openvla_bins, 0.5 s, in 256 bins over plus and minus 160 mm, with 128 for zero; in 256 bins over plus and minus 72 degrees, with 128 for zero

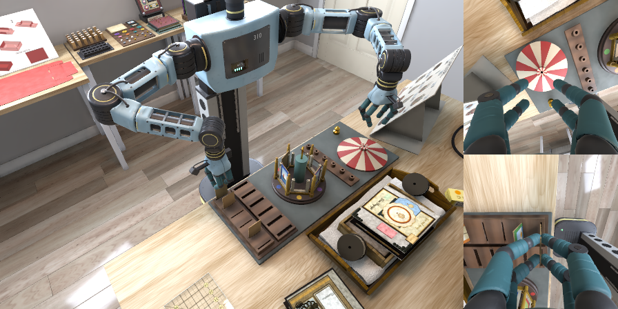R -39 92 978, 7 70 71, -59 -54 60, 0, tips 19 -6 130, 19 6 130, -19 5 131, -19 -7 130. L 501 -124 1034, 7 70 71, -98 17 -7, 36, tips 19 26 131, 19 -26 131, -19 -26 131, -19 26 131. Base. Camera 870, -7 -70 -71

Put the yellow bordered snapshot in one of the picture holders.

182 94 111 123 84 83 0 128 128 128 128 128 128 128 128 128 128 128 128 128 128 128 128 128 128 82 128 128 128 128 128 128 128 128 128 128 128 128 128 128 128
